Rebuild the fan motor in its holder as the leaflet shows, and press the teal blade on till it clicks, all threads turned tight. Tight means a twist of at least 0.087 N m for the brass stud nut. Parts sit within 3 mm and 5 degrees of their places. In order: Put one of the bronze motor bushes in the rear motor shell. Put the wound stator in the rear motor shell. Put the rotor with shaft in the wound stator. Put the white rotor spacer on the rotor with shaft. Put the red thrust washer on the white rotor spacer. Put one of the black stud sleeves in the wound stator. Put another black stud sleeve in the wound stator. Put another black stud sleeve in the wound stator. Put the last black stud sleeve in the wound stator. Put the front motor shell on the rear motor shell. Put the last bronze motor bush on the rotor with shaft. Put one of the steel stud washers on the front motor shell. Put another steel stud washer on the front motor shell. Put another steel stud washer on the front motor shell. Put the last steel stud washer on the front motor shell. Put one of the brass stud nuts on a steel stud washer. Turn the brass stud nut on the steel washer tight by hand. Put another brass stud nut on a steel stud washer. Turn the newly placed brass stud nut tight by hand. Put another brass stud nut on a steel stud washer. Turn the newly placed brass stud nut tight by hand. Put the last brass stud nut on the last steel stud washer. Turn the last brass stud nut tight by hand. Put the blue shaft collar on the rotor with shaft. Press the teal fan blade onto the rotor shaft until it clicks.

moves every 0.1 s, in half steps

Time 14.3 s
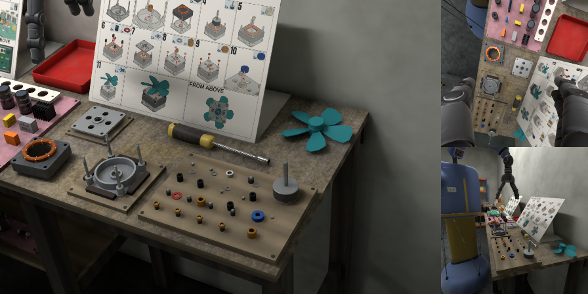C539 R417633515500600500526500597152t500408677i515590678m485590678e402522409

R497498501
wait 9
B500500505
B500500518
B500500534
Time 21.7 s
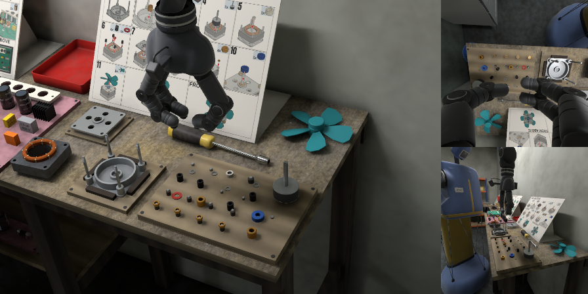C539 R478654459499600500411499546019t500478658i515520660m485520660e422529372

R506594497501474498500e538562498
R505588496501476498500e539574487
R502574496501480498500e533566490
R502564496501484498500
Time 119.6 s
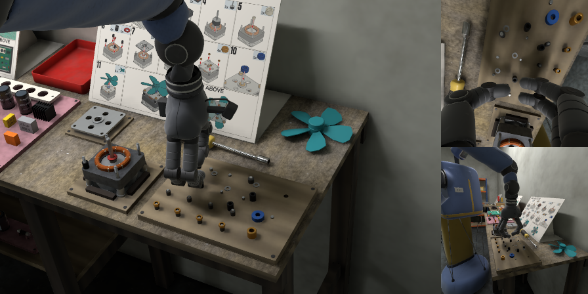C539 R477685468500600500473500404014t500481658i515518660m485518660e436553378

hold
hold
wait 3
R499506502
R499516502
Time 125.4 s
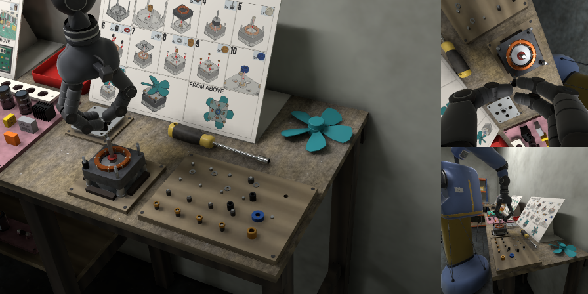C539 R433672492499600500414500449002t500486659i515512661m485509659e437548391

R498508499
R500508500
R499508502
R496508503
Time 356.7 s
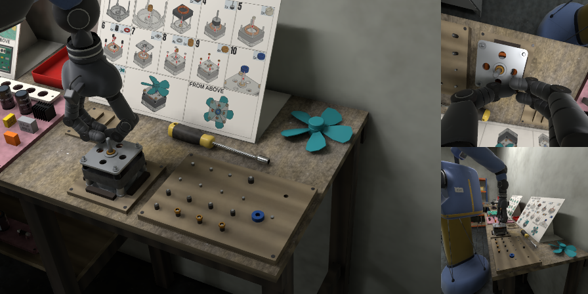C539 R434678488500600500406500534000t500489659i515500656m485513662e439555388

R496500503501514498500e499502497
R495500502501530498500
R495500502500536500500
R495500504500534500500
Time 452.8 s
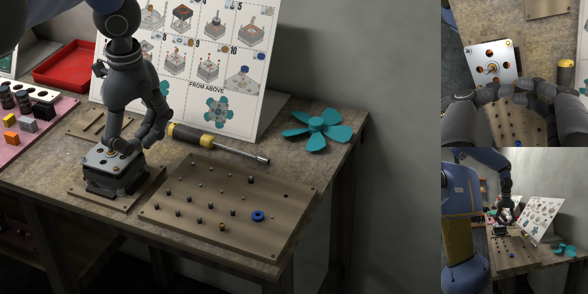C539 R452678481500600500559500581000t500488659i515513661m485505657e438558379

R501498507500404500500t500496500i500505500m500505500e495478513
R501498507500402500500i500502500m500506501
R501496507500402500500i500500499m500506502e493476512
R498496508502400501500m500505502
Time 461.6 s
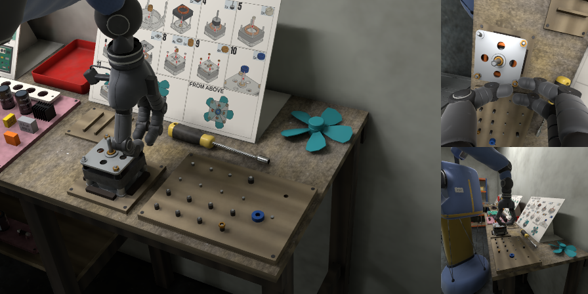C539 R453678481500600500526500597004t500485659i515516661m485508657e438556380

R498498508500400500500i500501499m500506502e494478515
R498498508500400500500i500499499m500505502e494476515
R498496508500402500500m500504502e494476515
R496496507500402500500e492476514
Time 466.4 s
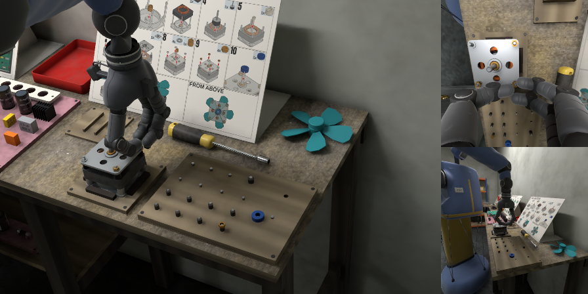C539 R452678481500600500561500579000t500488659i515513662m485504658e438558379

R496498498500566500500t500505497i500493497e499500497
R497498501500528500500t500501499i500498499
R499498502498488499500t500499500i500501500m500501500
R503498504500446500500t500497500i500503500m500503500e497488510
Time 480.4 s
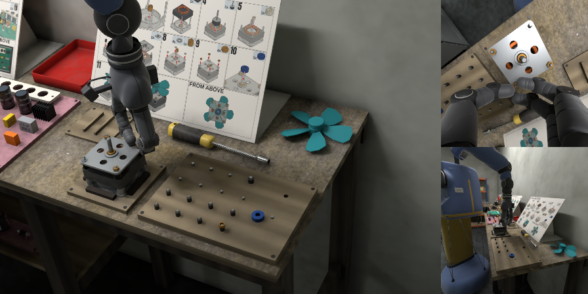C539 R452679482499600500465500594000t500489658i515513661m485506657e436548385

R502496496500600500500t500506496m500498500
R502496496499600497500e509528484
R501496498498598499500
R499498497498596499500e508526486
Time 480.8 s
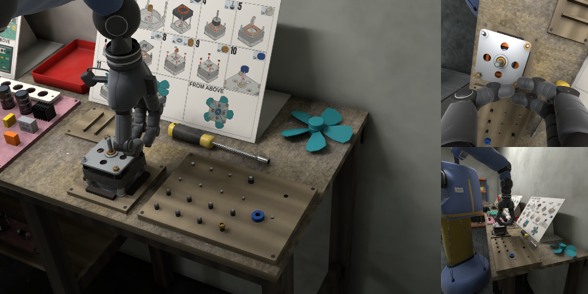C539 R452679481500600500536500593000t500489658i515513661m485504657e437554381

R499498497498592499500
R499496497498582499500t500507496i500491496e506522485
R501496498500554500500t500506497i500493496m500501500
R503498499500514500500t500501498i500497497m500505501
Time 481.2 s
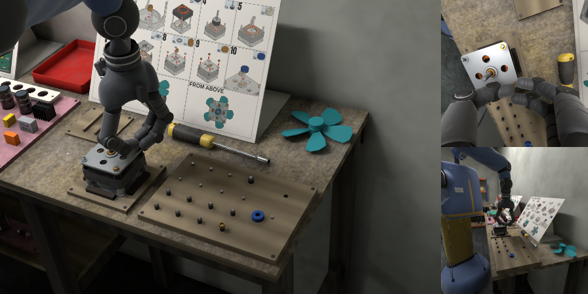C539 R451679481499600500575500566000t500488659i515513661m485505658e438558379

R504498500500470500500t500497500i500501499m500509503
R505498503500432500500t500495500i500502499m500510502e495482509
R504496505500412500500t500495501i500503500
R501496507500402500500t500497500e494476511
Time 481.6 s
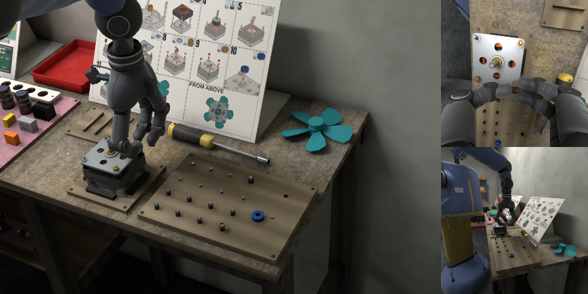C539 R452679481499600500542500591007t500484659i515514660m485514660e438555381

R500496509501400498500t500499500i500501500
R498496508500402500500e492474514
R496498507500402500500e491474516
R498496508500402500500e491474516
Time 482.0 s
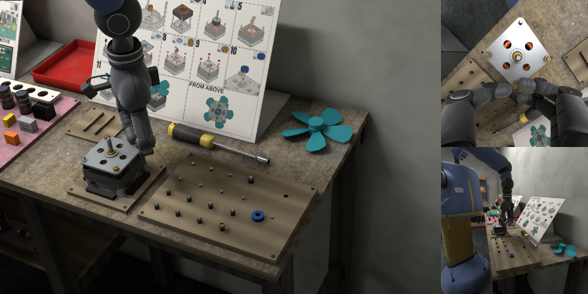C539 R452679483500600500461500592010t500483659i515515660m485515660e436549384

R496498507502400501500e492476514
R494496506502402501500t500504500i500496500m500497500e492476514
R493496505500410500500t500505500i500495500m500495500e492480514
R493498505500426500500t500505500i500495500e493484512
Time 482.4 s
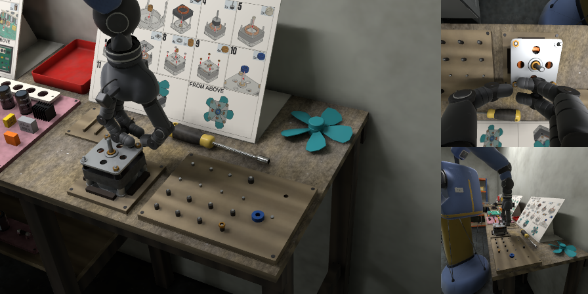C539 R451679484500600500411500545003t500487659i515513661m485512660e434543388

R496498503500460500500t500504500i500499499m500495500
R499496502500500500500t500499500i500500499m500495500
R500498500500544500500t500501499i500496498m500499500
R503498499500580500500t500503497i500494497m500499498e511528483
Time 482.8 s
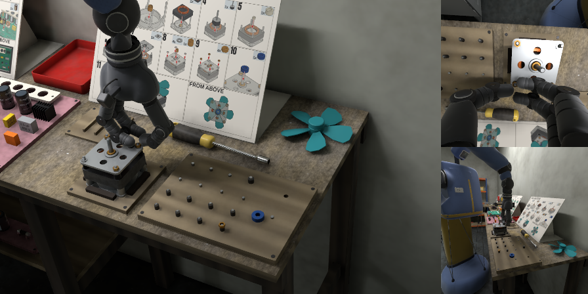C539 R452679484500600500416500555001t500487659i515512660m485508660e434543388

R504498497498598499500t500506495i500492496m500498497
R502498496498600499500t500506496e511532483
R500498496498600499500t500507496m500497499
R500498496498598499500e511530481
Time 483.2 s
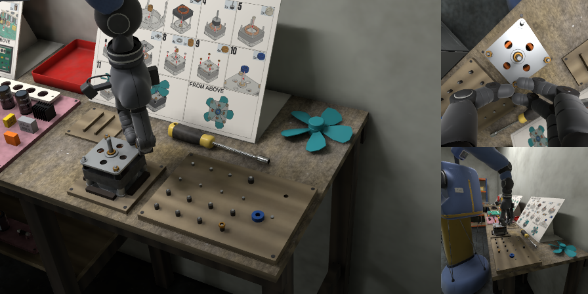C539 R452678482500600500476500597000t500488658i515513661m485506657e436549384

R500498496499598497500i500491496m500499500
R497498496499598497500e509528484
R497498496500596500500
R497498496500592500500e507526488
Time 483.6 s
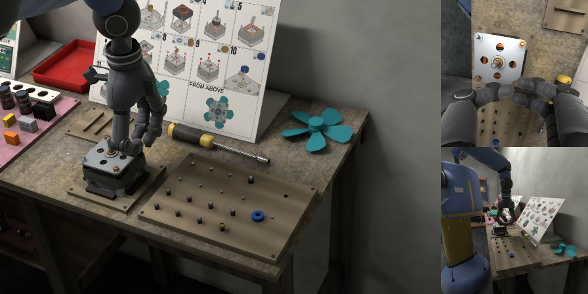C539 R452678481500600500547500589000t500488659i515513661m485505657e438555380

R496498498498584499500
R496500498498566499500t500505497i500494497
R498500499500530500500t500501499i500498499
R500500500500488500500t500499500i500501500m500501500e500500500
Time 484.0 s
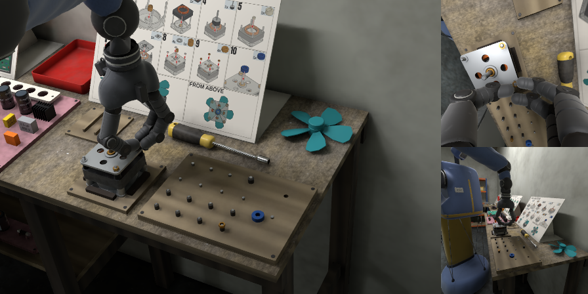C539 R452678481500600500576500565000t500488659i515513661m485505657e438558379

R503498504500446500500t500497500i500503500m500503500
R501498507500416500500t500496500i500504500m500504500e495478513
R500498509500404500500i500502500m500507501
R499496506500402500500t500498500i500501499m500506502e493476517
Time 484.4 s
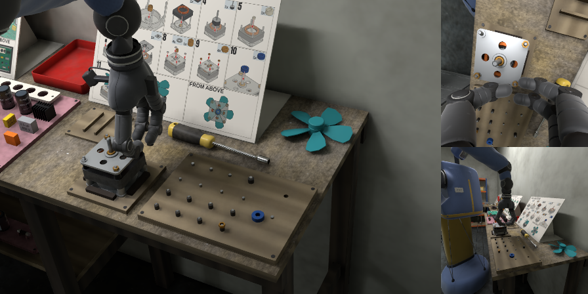C539 R452679481500600500532500595005t500484659i515516661m485509657e438554381

R499496506500400500500i500499499m500505502
R498498508500400500500m500503502e493476517
R497498510502400501500m500502501e492476519
R496496507500402500500e491476516
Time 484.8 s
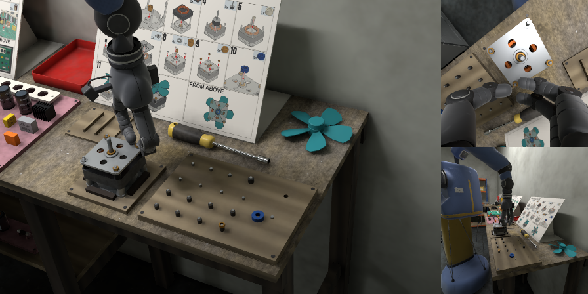C539 R452679483500600500458500591008t500484658i515515660m485514660e436548385

R494496506500402500500e492478514
R494496506500406500500t500505500i500495500m500496501e492478514
R493498505500416500500e493480512
R494498503500444500500t500505500i500495500m500495500e496488507
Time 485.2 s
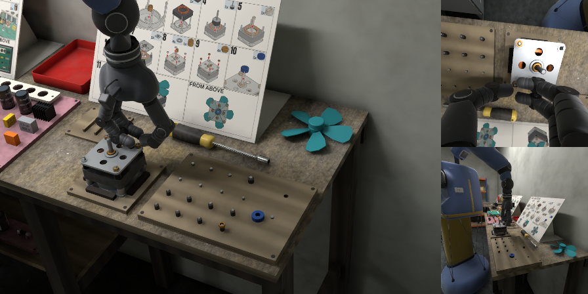C539 R451679484500600500408500539002t500487659i515512661m485511661e434542388

R497496501500484500500t500499500i500499500m500495500
R500498500500528500500t500502498i500497498m500498499
R503498499500568500500t500504496i500495496m500498497e509524487
R504498497500592500500t500506496i500494496m500498497
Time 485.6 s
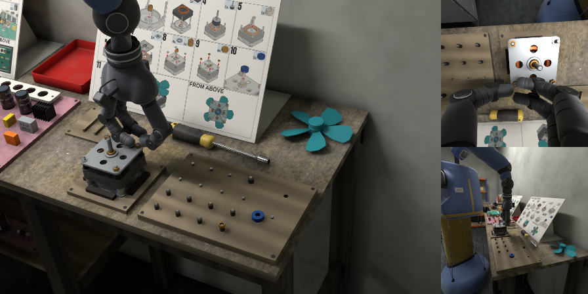C539 R452679483500600500418500557001t500487658i515512661m485508659e434544387

R502498496500600500500t500506496m500497498e511532483
R502498496498600499500i500493496m500498499
R500498496498598499500t500506497i500492496m500498500
R499498497498600499500e510530482
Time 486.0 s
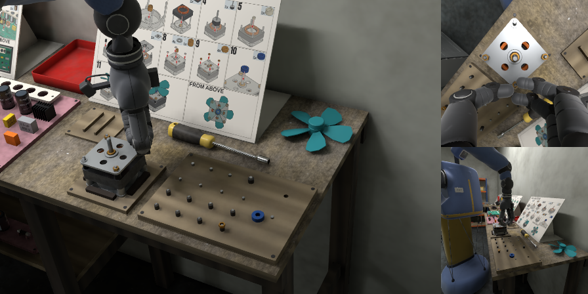C539 R452679482500600500487500599000t500488658i515513661m485505657e436550383

R498498495500598500500t500507497i500491496
R497498496498596499500e508526486
R497498496498596499500
R496498498498588499500e507524488
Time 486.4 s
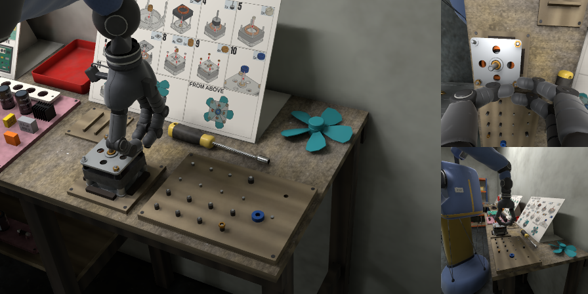C539 R452678481500600500548500588000t500488659i515513661m485505658e438556380

R496498498500578500500
R498500499500550500500
R498500499500520500500
R500498500
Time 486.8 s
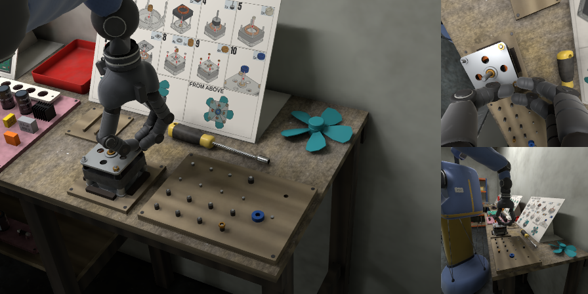C539 R451678481500600501578500563000t500488659i515513662m485505658e439559378

hold
Ri500492496m500499500
R502500501498494499500t500503499i500496499
R502500501498484499500t500499500i500501500m500501500
R504500502500456500500t500498500i500502500m500503500e497488505
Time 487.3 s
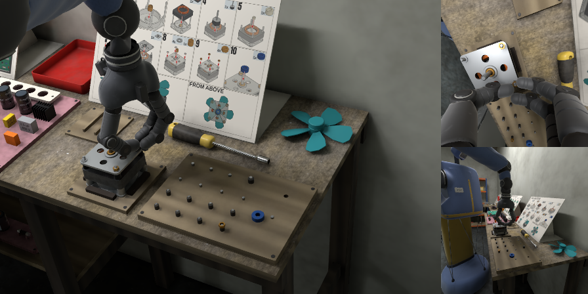C539 R452679481500600500575500566000t500488659i515513662m485504658e439559379

R503498504500424500500t500496500i500504500m500504500
R501496507500406500500t500496500i500504500m500507501e494478511
R498498508500402500500i500502499m500507501
R500496509500402500500i500500499m500506502e494476515
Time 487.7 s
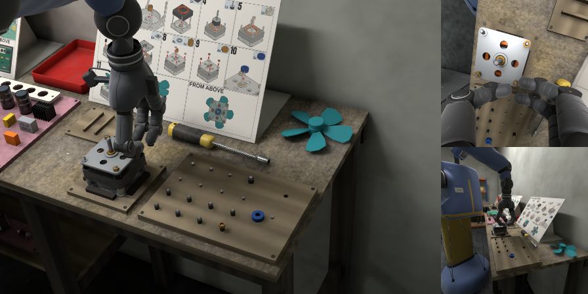C539 R452679481500600500521500598007t500484659i515516661m485511658e437554382

R500498509500402500500i500499499e493474517
R498498508500400500500m500502501e493476517
R496496507502400501500e491476516
R494496506502402501500e491476513
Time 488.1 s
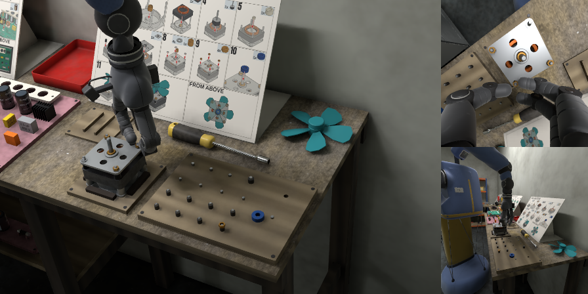C539 R452679483500600500449500586009t500483659i515516661m485514659e435547385

R494498506500404500500t500506500i500494500m500496501e491478516
R493498505500412500500e493480517
R494498503500430500500i500494499m500495500
R496496503500468500500t500500499i500500499m500495500
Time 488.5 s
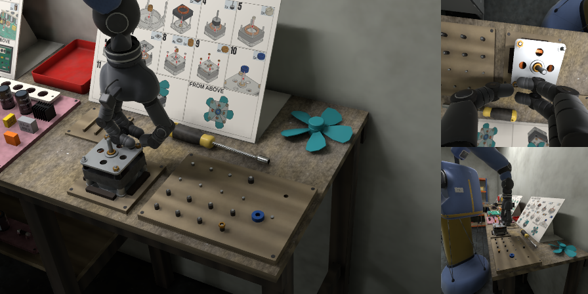C539 R451679484500600500410500543002t500487659i515513662m485511660e433542389

R499498502500510500500t500502497i500496497m500499498
R502498501500554500500t500505496i500494496m500498498
R503498499500584500500t500507496i500492496m500497497e510528485
R504498497500598500500
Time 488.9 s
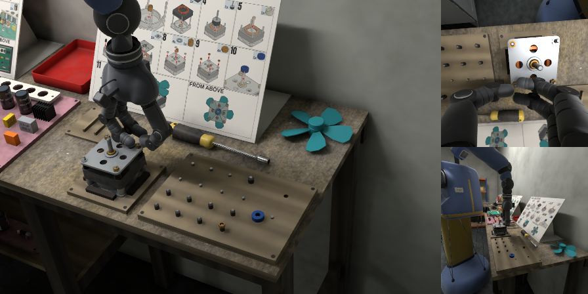C539 R452679483500600500418500558000t500488658i515513661m485508659e434545387

R503498499499600497500e511530483
R503498499499600497500
R503496499498600499500t500506496i500492496m500499500e510530485
R504498497500602500500
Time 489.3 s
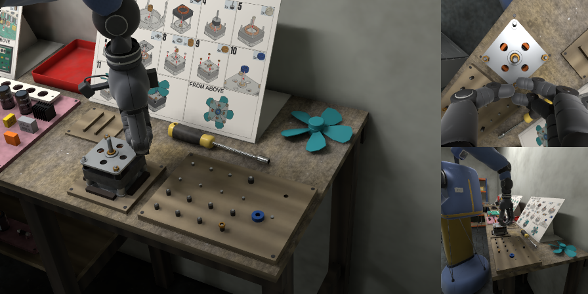C539 R452679482500600500488500599000t500489658i515512661m485506657e437551383

R502498496498600499500e508526486
R502496496498598499500
R503496499498594499500e507524488
R504496497501586498500
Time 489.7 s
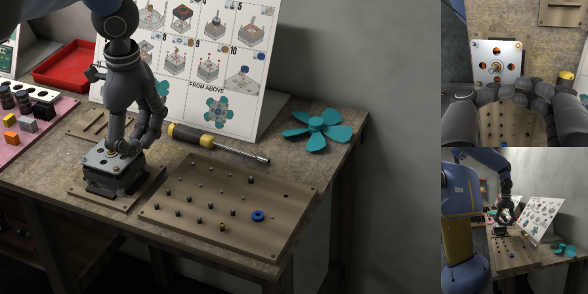C539 R451679481500600500556500583000t500489658i515509660m485505657e438557380

R504496497501560498500t500506497i500495497
R504496497500522500500t500502498i500500498m500503501
R506496501498482499500t500496500i500505500m500508502e498492504
R508496502498440499500t500494501i500507501m500510503
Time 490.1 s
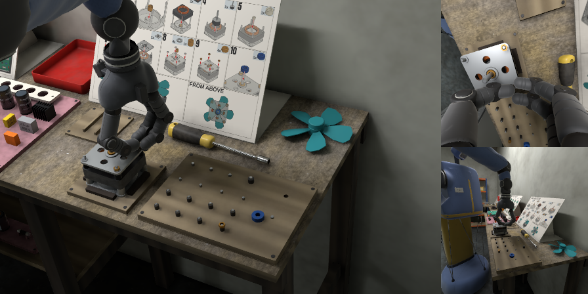C539 R451679481500600500571500571000t500488658i515508659m485508658e439558379

R507494504500414500500t500494501i500508501e494478511
R507494504502404501500t500497501i500508502e493476510
R507496504500402500500i500508502e493476512
R500498509500400500500i500502501e494478515
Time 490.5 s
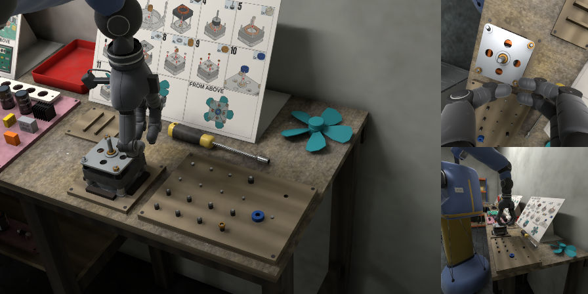C539 R453679481500600500519500598009t500483659i515515660m485515660e437553382

R495498509500400500500i500499500e493476517
R495496509500402500500e492476514
R494496506500402500500e492476514
R494496506500400500500t500502500i500498500m500498500e492476514
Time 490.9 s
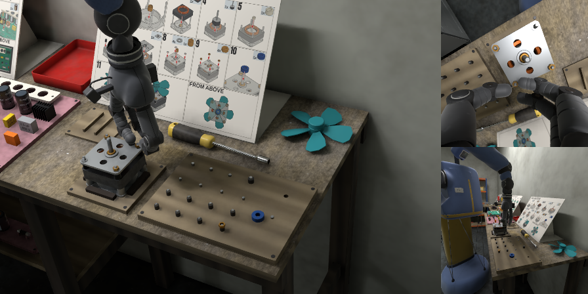C539 R452679483500600500448500585010t500483659i515516660m485515660e435547386

R494496506500408500500t500505500i500495500m500495500e492478514
R494498506500420500500i500495500m500495500e493482512
R496498503500452500500t500505500i500495500m500495500e496490507
R497498501500492500500t500504500i500500499m500495500
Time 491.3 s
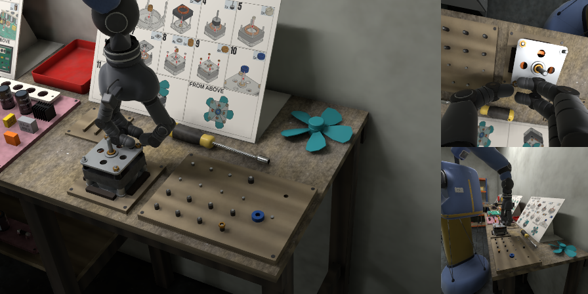C539 R451679484500600500407500537002t500488659i515513661m485511660e433542389

R500498500500536500500t500500499i500498498m500499499
R501498498500574500500t500502497i500495497m500499498e510526485
R502498496500594500500t500505495i500493496m500498497
R502498496500600500500t500506496m500496498e511532481
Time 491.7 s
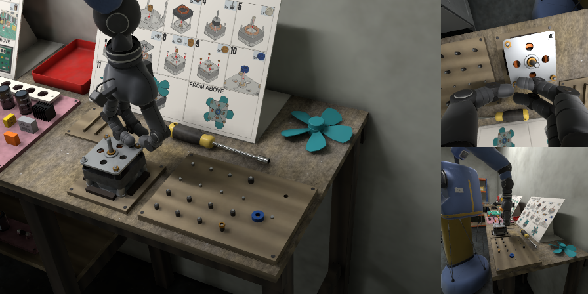C539 R452679483500600500432500573000t500488659i515513661m485508658e435546386

R502498496498600499500t500507496i500492497
R501498498498600499500e510530485
R501498498500600500500
R502498496498598499500e509528484
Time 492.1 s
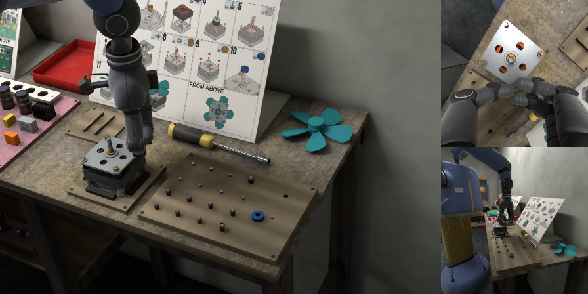C539 R452679482499600500500500600000t500489658i515511661m485505657e437552382

R502498496499596497500
R501498498499594497500t500507496i500493496m500499499e507524488
R501498498500588500500
R504498497500574500500i500495497m500499500
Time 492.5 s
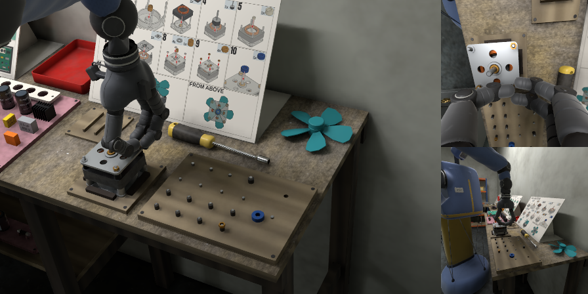C539 R451679481500600500564500577000t500489658i515509660m485504657e438557379

Rt500504497i500498498m500502501
R505496498498496499500t500498499i500504500m500507502
R506496501498452499500t500494501i500508501m500510503e496484507
R507496504500422500500t500494501i500508501m500509502
